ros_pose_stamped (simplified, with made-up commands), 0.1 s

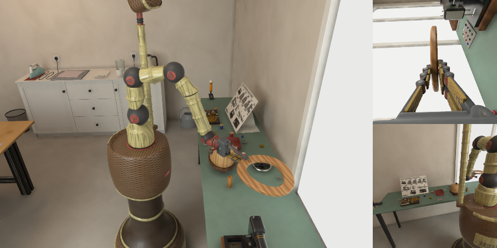R 679 -18 278, 90 -44 -1, -1 0 -100, 18. Base. Camera 934 -1108 1083, -41 78 -48, 89 45 -3
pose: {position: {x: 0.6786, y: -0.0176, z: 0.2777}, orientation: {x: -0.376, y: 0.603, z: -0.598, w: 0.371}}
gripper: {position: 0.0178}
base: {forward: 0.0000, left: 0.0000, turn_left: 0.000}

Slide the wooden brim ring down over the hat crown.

pose: {position: {x: 0.6791, y: -0.0178, z: 0.2781}, orientation: {x: -0.374, y: 0.599, z: -0.601, w: 0.373}}
gripper: {position: 0.0072}
base: {forward: -0.0156, left: 0.0222, turn_left: -0.013}
